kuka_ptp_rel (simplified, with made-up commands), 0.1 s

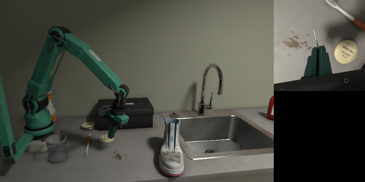R joints 18 24 112 59 -63, 346 -113 83, -24 8 -97, -68 70 23, 2. Camera 354 -912 542, 13 95 -30, 99 -14 0

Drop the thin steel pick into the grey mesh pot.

PTP_REL {A1 1.23, A2 -1.12, A3 1.16, A4 1.64, A5 -4.86}
GRIP(0.0)
